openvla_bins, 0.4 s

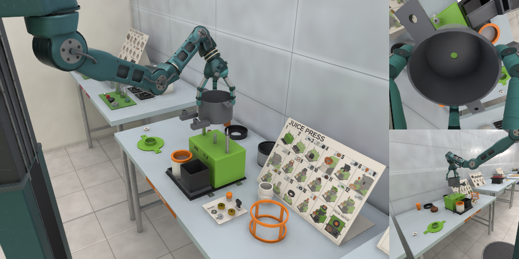R 83 -125 1308, 2 89 46, -86 -22 46, 132, tips 0 -74 154, 65 38 154, -64 37 154. Base. Camera 860, -2 -89 -46

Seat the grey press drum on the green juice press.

127 165 150 128 127 127 203 128 128 128 128 128 128 129 128 128 128 128 128
